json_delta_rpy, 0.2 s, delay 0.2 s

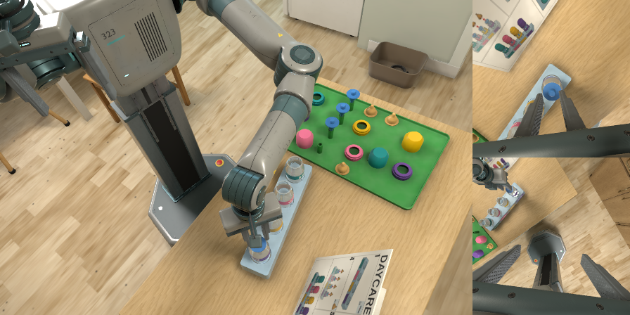R 339 -218 545, 0 1 -100, -50 -87 -1, 128. L 652 -73 156, 0 0 -100, -37 -93 0, 34. Base. Camera 946 -227 998, -51 26 -82, 63 76 -14

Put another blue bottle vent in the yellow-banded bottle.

{"right": {"position": {"x": -0.1, "y": 0.8, "z": 0.2}}, "left": {"position": {"x": -14.4, "y": 44.8, "z": -2.9}}}
